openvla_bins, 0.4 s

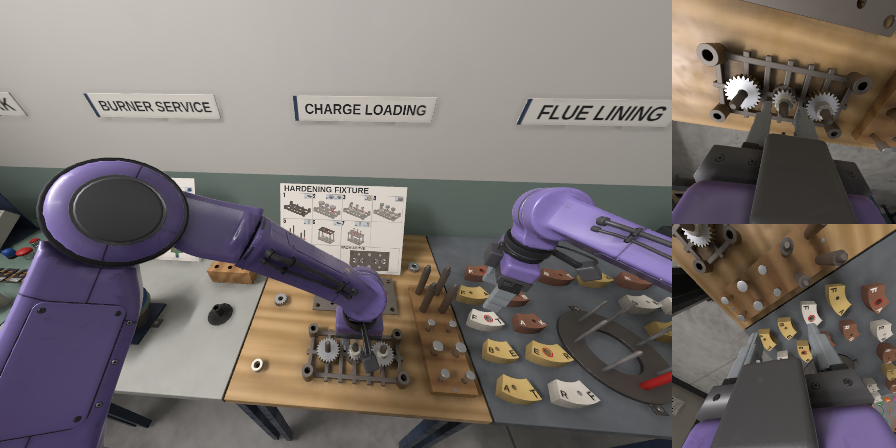R 336 145 482, 0 78 63, 45 -56 70, 66. L 48 283 533, 0 77 64, 100 4 -5, 35. Base. Camera 1483, 0 -78 -63

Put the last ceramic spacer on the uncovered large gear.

128 128 128 128 128 128 178 109 95 115 134 165 155 94 128 128 128
